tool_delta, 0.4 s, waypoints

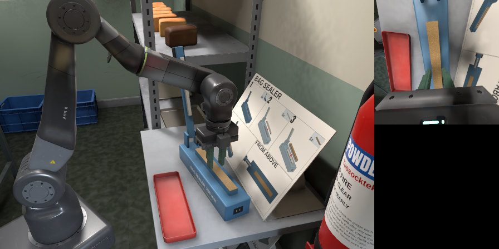R 77 505 652, 0 100 0, 91 0 41, 26. Camera 609, -1 50 87, 100 1 0

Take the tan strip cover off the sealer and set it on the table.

R499500500500500500514
